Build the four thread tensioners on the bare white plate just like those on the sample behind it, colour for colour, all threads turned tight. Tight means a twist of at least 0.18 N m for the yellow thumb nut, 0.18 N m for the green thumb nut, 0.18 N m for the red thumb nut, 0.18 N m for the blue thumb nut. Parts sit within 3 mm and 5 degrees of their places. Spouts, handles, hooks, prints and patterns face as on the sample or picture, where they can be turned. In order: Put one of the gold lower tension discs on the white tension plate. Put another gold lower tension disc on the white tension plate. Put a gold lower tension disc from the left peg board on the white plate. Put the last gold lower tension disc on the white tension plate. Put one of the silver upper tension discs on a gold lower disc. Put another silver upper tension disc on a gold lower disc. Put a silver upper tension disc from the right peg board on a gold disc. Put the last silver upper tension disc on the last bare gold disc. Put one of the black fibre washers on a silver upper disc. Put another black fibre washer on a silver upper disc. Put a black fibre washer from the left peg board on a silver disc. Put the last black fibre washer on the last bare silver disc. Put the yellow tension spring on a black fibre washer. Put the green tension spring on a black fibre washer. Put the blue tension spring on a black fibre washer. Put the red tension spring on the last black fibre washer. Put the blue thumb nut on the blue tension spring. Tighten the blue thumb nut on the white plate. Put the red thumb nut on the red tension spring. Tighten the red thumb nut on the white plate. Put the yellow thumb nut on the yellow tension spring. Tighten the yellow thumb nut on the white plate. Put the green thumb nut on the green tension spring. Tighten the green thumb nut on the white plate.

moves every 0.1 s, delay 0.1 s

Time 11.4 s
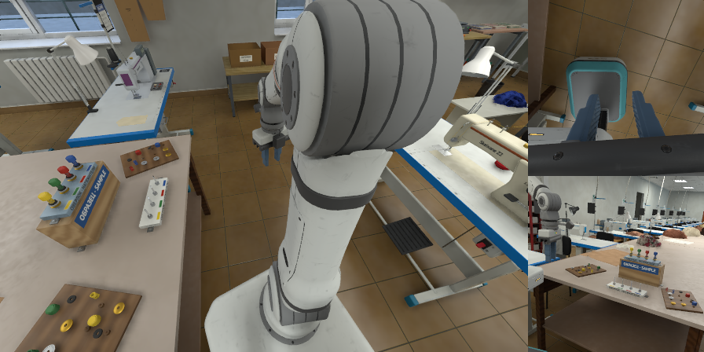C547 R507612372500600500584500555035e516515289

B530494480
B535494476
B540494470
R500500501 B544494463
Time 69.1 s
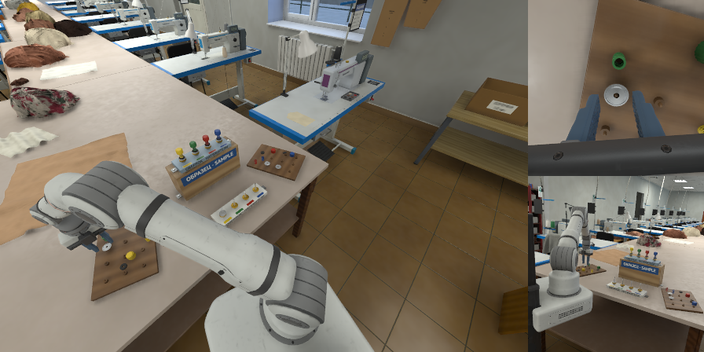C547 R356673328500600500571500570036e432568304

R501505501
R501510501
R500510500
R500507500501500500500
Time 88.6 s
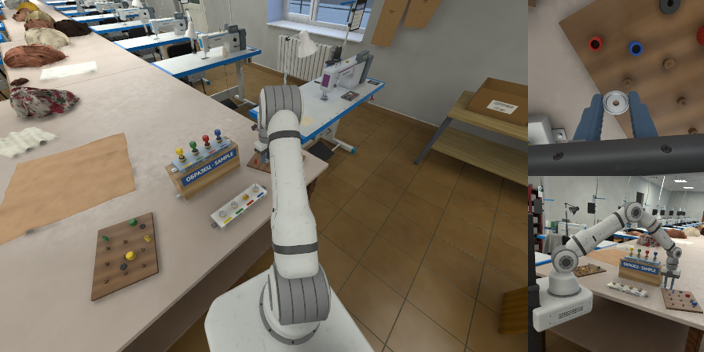C547 R503666432500600501571499570027e509552356

R481483456
R480487455
R480490454
R480493453
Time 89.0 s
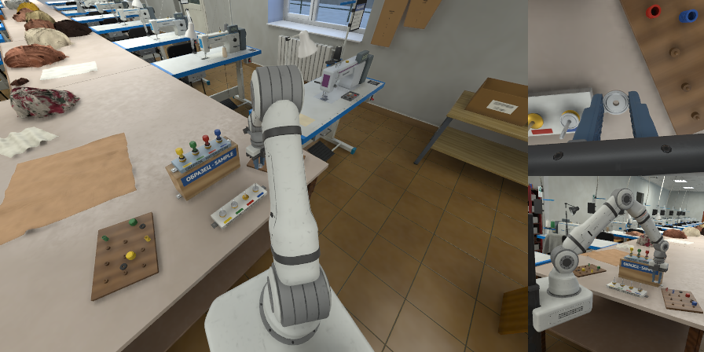C547 R494659412500600501571499570027e505539343

R480495453
R480497454
R481500457
R483502462
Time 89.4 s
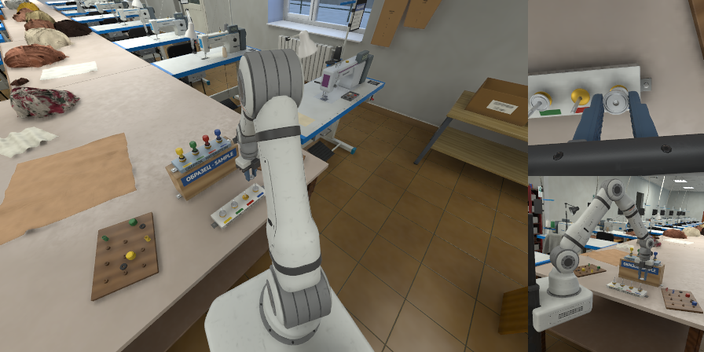C547 R485658393500600501571499570027e502531332

R487505470
R491507478
R495508488
R498507496
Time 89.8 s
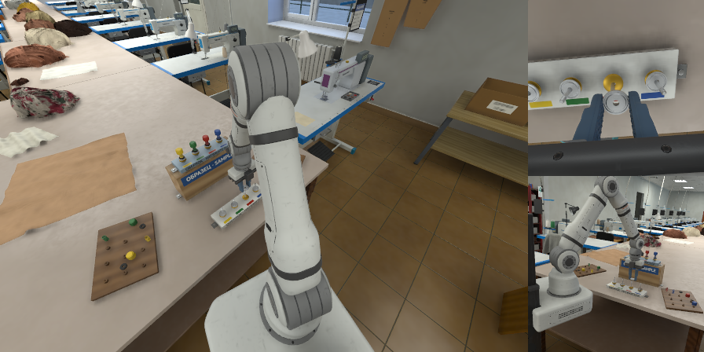C547 R481661383500600500571500570027e500529328

hold
hold
hold
R500500500
R500501500
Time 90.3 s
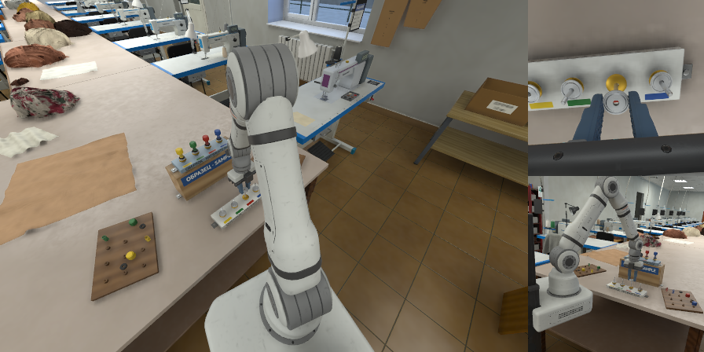C547 R481662383500600500571500570027e499530329

R500502500
R500504500
R500505500
hold
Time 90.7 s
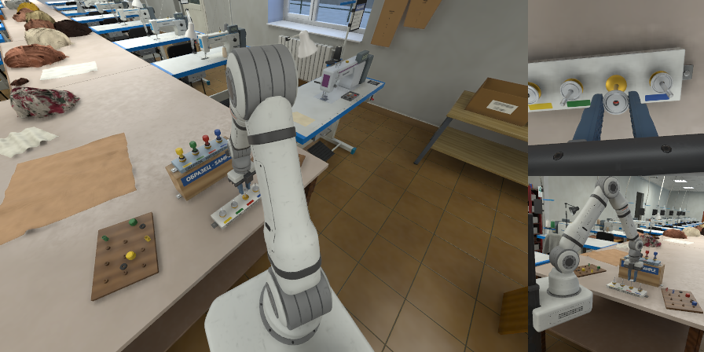C547 R481663383500600500571500570027e499531330

hold
hold
R500506500
R500511500
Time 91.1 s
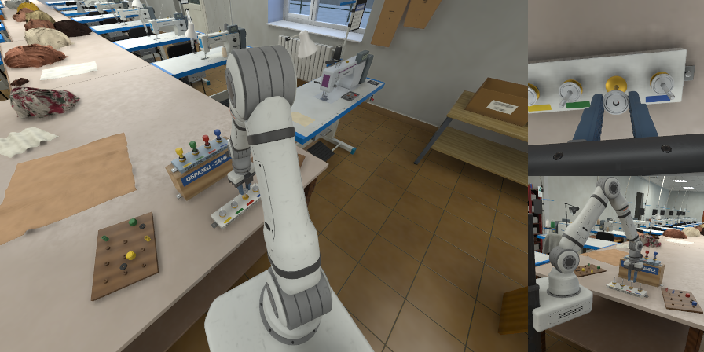C547 R481664383500600500571500570027e499531331

R500514500
R500515500
R500514500
R500511500
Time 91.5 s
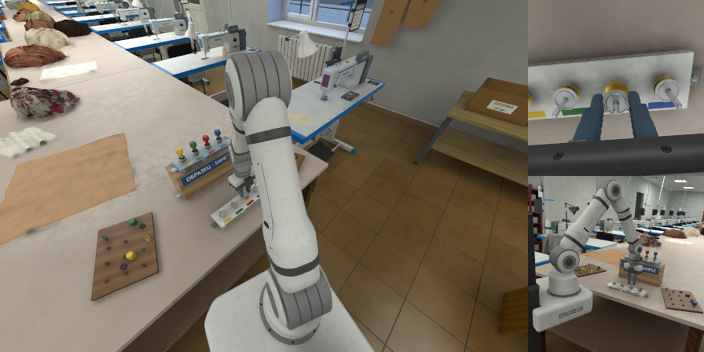C547 R481670383500600500571500570027e497534335

R500507499
R500504500500500500510
R500501500500500500508
hold
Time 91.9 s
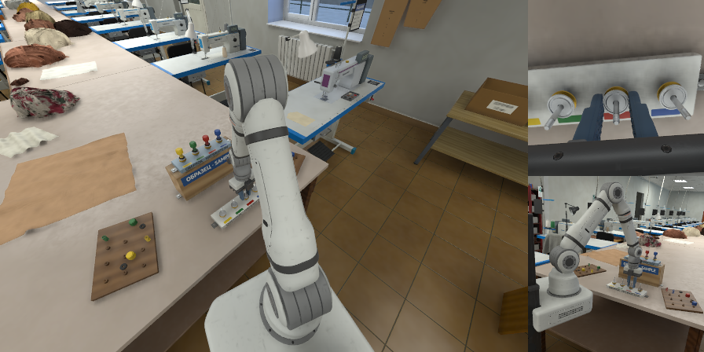C547 R481673383500600500571500570027e496535336

hold
hold
hold
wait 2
R500493500
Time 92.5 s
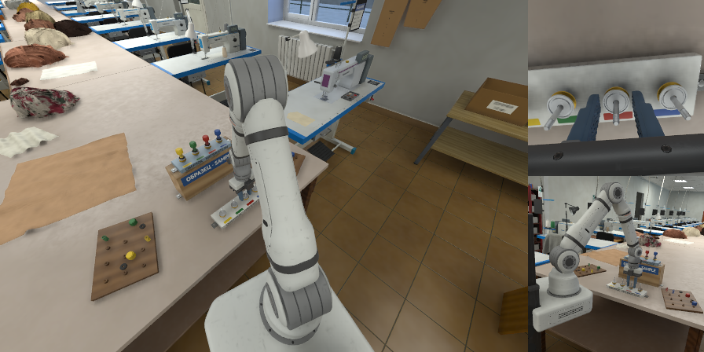C547 R481673383500600500571500570035e497535336

R501485500
R501474501500502500500
R503467504500504499492
R510464515500506498500
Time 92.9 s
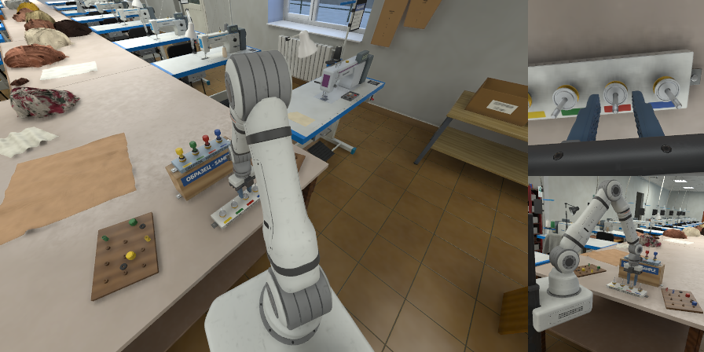C547 R481667383500600500572500569035e498532332

R517467528500507498500
R522474537500507498500
R525482541500507497500
R526488543500507497500
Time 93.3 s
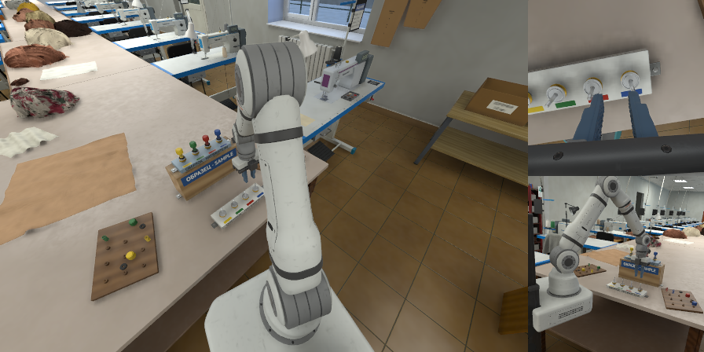C547 R489652396503600500579498561027e504530331

R527492544500507497500
R527495545500507498500
R527497545500507498500
R527500544500507497500
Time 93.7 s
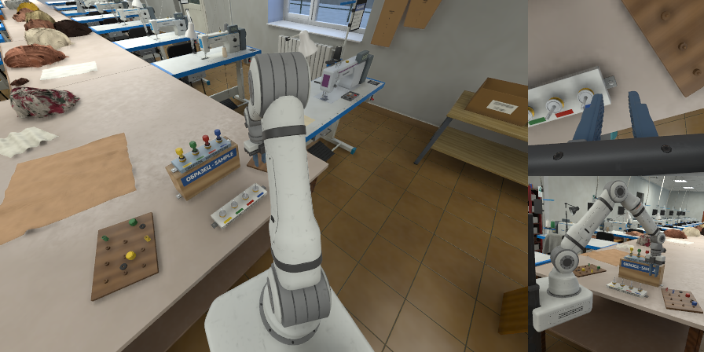C547 R500649415506600498585495552027e508538342

R526502544500507497500
R526505544500507498500
R527507544500507498500
R526510543500506498500
